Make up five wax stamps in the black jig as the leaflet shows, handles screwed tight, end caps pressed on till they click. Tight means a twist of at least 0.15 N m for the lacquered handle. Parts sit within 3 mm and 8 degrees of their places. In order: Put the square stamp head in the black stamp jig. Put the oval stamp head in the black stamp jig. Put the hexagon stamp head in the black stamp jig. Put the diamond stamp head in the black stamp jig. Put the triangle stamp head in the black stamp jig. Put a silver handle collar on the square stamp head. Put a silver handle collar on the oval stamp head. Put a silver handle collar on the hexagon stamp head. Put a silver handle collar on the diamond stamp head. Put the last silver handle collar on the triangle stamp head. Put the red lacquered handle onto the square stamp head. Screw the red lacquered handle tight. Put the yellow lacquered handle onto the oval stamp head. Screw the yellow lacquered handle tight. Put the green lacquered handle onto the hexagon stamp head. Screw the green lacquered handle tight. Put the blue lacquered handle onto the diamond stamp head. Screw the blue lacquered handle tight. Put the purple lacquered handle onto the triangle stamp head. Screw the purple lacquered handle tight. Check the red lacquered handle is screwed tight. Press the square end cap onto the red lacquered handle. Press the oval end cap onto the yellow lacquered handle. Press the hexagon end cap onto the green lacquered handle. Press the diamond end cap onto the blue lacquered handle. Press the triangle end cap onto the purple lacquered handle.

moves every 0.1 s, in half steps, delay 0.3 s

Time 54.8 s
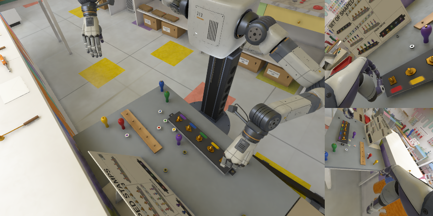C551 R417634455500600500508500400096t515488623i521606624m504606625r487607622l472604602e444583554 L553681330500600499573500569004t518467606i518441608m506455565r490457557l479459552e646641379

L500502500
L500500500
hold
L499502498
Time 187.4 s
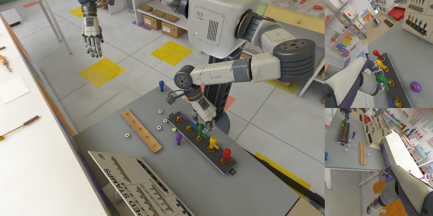C551 R417634455500600500508500400096t515488623i521606624m504606625r487607622l472604602e444583554 L530669360500600499429501571020t516472624i524437626m507436625r490457556l478458551e585590360

L502504499498500505500
L503508501495500508500
L503510501
L500508500
L499508498
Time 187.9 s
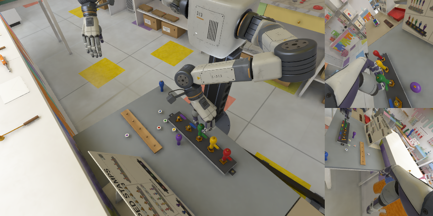C551 R417634455500600500508500400096t515488623i521606624m504606625r487607622l472604602e444583554 L531669360498600498429500571020t516472624i523437626m507436625r490457556l478458551e586590360

L500506500
L500504500
L500502500
hold
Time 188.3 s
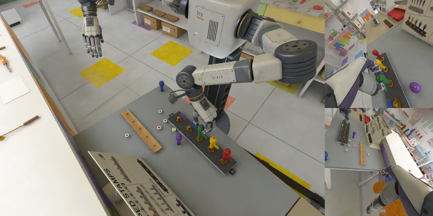C551 R417634455500600500508500400096t515488623i521606624m504606625r487607622l472604602e444583554 L531670360497600497429500571020t516472624i523437626m507436625r490457556l478458551e587591360

hold
L500500500
hold
Lt501485496i499509497m499507498
L500502500
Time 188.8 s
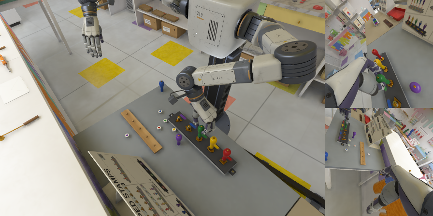C551 R417634455500600500508500400096t515488623i521606624m504606625r487607622l472604602e444583554 L531671360497600497429500571020t516472624i523437626m507436625r490457556l478458551e586591360

L500506500500504500500
L500506500500526500500e513496500
L502504499500554500500
L502504499500584500500
L502506499502602499500e597524493
L501504497502610499500e621548495
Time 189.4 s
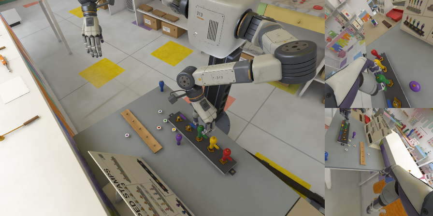C551 R417634455500600500508500400096t515488623i521606624m504606625r487607622l472604602e444583554 L531671360497600497434500575020t516472624i524437625m506437625r490457556l478458551e587591360

L501504497501610502500
L501506497501612502500e636552517
L502504499500610500500
L502504499498602501500
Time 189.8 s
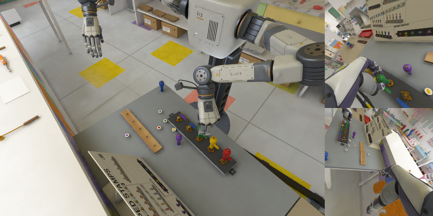C551 R417634455500600500508500400096t515488623i521606624m504606625r487607622l472604602e444584554 L530671360496600501496499600020t516472624i524437625m506437625r490457556l478458551e605595359

L501506497499592503500
L501506497501586502500
L501504497501578502500e526502512
L499506498501574502500
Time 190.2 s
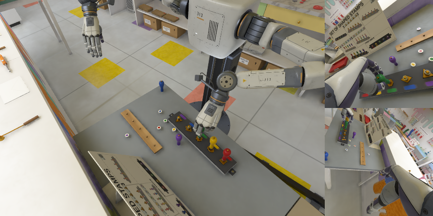C551 R417634455500600500508500400096t515488623i521606624m504606625r487607622l472604602e444584554 L531671360498600503566499575020t516472624i524437625m506437625r490457556l478458551e628603363

L499506498500572500500e495508498
L499506498500572500500t499485496m501506498e489520493
L499504498502574499500e481532488
L499504498503580501500e466534482
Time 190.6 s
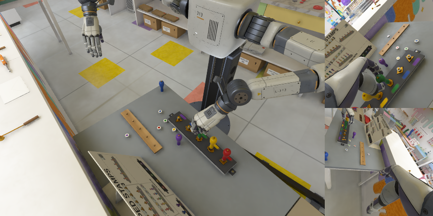C551 R417634455500600500508500400096t515488623i521606624m504606625r487607622l472604602e444583554 L530671360499600504596499527020t516472624i524437625m506437625r490457556l478458551e635604366

L500506500503594501500
L500506500500606500500
L498506501500614500500
L498506501502614499500
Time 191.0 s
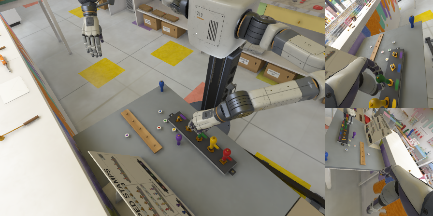C551 R417634455500600500508500400096t515488623i521606624m504606625r487607622l472604602e444583554 L530671359502600504597499474020t516472624i524437625m507437625r490457556l478458551e631609364

L498506501502612499500e395504480
L498504501501614497500
L501504502499612498500e400488494
L501506502499612498500
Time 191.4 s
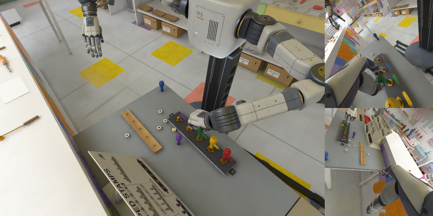C551 R417634455500600500508500400096t515488623i521606624m504606625r487607622l472604602e444583554 L530671359504600502551500414020t515472624i524437625m507437625r490457556l478458551e614612358

L500504500499612498500e418484504
L500506500499612498500
L500506500499612498500e439468509
L500504500499596498500e457460509
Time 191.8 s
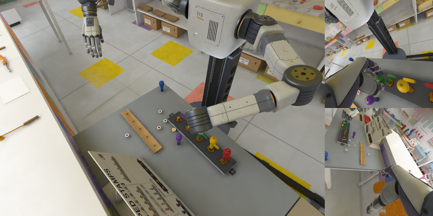C551 R417634455500600500508500400096t515488623i521606624m504606625r487607622l472604602e444583554 L530671360504600498474499403020t515472624i524437625m507437625r490457556l478458551e595610356

L500504500499556498500
hold
hold
Lt501487496i499507498m499505498
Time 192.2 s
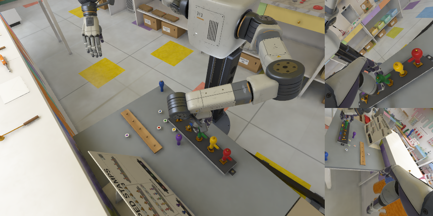C551 R417634455500600500508500400096t515488623i521606624m504606625r487607622l472604602e444583554 L530671360502600496415499448020t515472624i524437625m507437625r490457556l478458551e583605358

Lt500495499i499503499m500502499
Lt500501500i500499500m500499500
Lt500503500i500497500m501497500
Lt500505500i500495500m500495500
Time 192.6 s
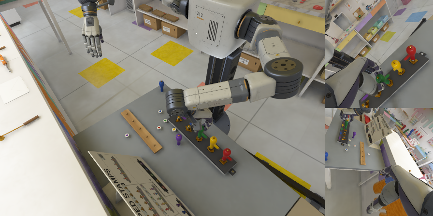C551 R417634455500600500508500400096t515488623i521606624m504606625r487607622l472604602e444583554 L530671360502600495411499455021t515472624i524437625m506436625r490457556l478458551e582604358

L500502500t500505500i500493500m500493500r500502503l501502502
Lt500503500m500495500r500503504l501502503
Lt500501500i500497500m500498500r500502507l501502506
hold
L500500500500492500500t500499500r500501503l500501503
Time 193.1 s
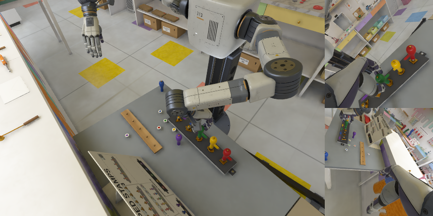C551 R417634455500600500508500400096t515488623i521606624m504606625r487607622l472604602e444583554 L530672360502600496411500455030t515477624i524432625m507431625r490457556l478459551e582604358

L499500498500480500500r500500502l500500502
L501502497501448504500r500500502l500500502e522502496
L502500499502414506500r500500502
L502498499502392506500r500500502
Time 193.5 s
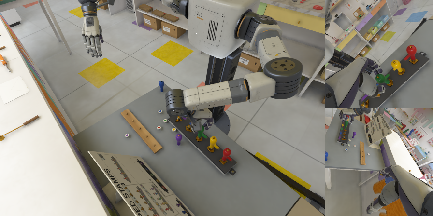C551 R417634455500600500508500400096t515488623i521606624m504606625r487607622l472604602e444583554 L530672360502600495412500453034t515478624i524429625m507429625r490460563l479461557e582604358

L504498499501386504500e572510493
L503498497503386503500
L502498499504386505500e597502503
L500500500502386506500
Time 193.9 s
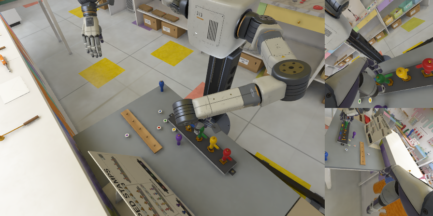C551 R417634455500600500508500400096t515488623i521606624m504606625r487607622l472604602e444583554 L530672360501600497449498414033t515477624i524429625m507429625r490460565l479461559e590606357

L500498500501386504500
L502498499501384502500e606502523
L503500501501386502500
L499500503501396502500e582496528
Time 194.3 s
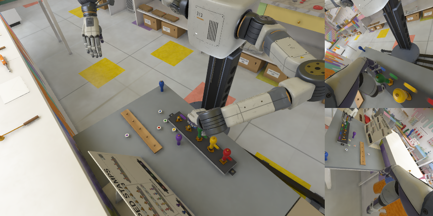C551 R417634455500600500508500400096t515488623i521606624m504606625r487607622l472604602e444584554 L531672359501600499528499404033t515477624i524429625m507429625r490460566l479461559e609607357

L499500503499410503500
L499498503499420503500
L499500503501426502500e533490516
L499500503501428502500
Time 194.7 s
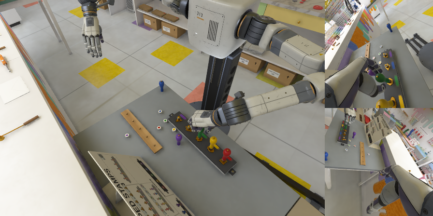C551 R417634455500600500508500400096t515488623i521606624m504606625r487607622l472604602e444583554 L531672359501600500584499445033t515477624i524429625m507429625r490460566l479461559e628607363

L499500503500428500500e512510504
L499500503500426500500
L499500498500422500500
L497498499498420501500
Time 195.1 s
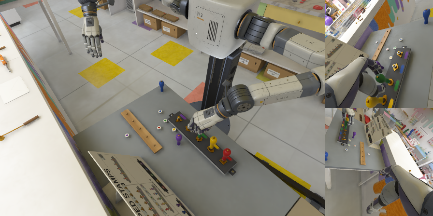C551 R417634455500600500508500400096t515488623i521606624m504606625r487607622l472604602e444584554 L531672360500600500600500500033t515477624i524429625m507429625r490460566l479461559e635606366

L497500499500410500500
L497500499500400500500
L497500499500392500500e393484468
L497500499499388498500
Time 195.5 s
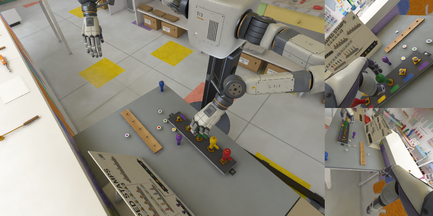C551 R417634455500600500508500400096t515488623i521606624m504606625r487607622l472604602e444583554 L531672360500600500582500558033t515477624i524429625m507429625r490460566l479461559e632607365

L497500499499386498500e375488479
L498502501499384498500
L498500501501386497500e390490497
L500502500503388497500e398464507
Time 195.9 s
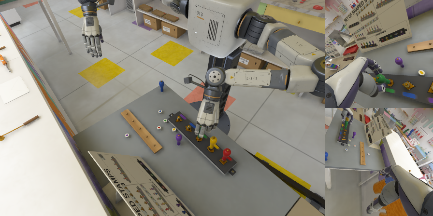C551 R417634455500600500508500400096t515488623i521606624m504606625r487607622l472604602e444583554 L530671360499600501521500598033t515477624i524429625m507429625r490460566l479461559e614605358

L502500499501418496500e431454510
L500498500499462496500
L501498502501490497500
L503498501502498499500
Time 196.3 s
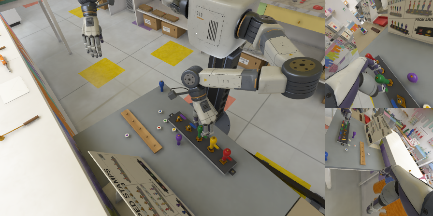C551 R417634455500600500508500400096t515488623i521606624m504606625r487607622l472604602e444583554 L530672359499600500442499582033t515477624i524429625m507429625r490460566l479461559e592602357

L502500499t500498500i500502500m500502500
Lt500495500i500505500m500505500
hold
Lt500496500i500505500m500505500
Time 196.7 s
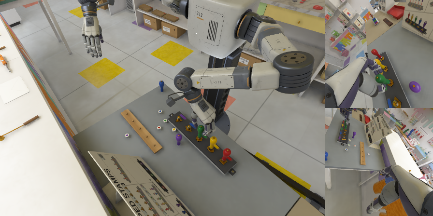C551 R417634455500600500508500400096t515488623i521606624m504606625r487607622l472604602e444583554 L530671360500600500429500571033t515477624i524429625m507429625r490460566l479461559e587599358

Lt500496500i500505500m500505500
Lt500496499i499501500m499502499
Lt500490497i499503499m499504498r500500497l500500498
Lt501484495i499505498m499506497l501500497
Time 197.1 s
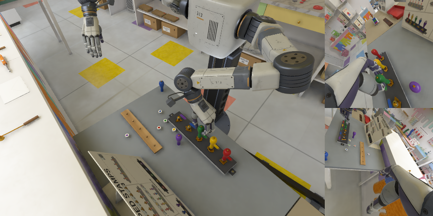C551 R417634455500600500508500400096t515488623i521606624m504606625r487607622l472604602e444583554 L530671359500600500429500571024t515473624i524434625m507434625r490460566l479461559e587599358

Lt501489497i499504499m500505498r500500497
L500502500500520500500t500491498i499505499m500507498r500500497l501499497
L500504500500546500500r500500497
L501504502500574500500r500500497l500500498e548490498
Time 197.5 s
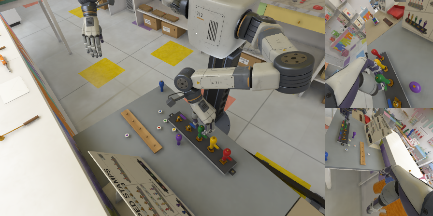C551 R417634455500600500508500400096t515488623i521606624m504606625r487607622l472604602e444583554 L530671359500600500429500571021t515471624i524436625m506434625r490460564l479461557e587599358

L503502501500596500500t500488497r500500497l500500498
L503502501500608500500t500486496i500505498m500507497l500500498e594496502
L503504501501610502500t500485496i500506498r500499497l500499498
L503504501501612502500e621514516
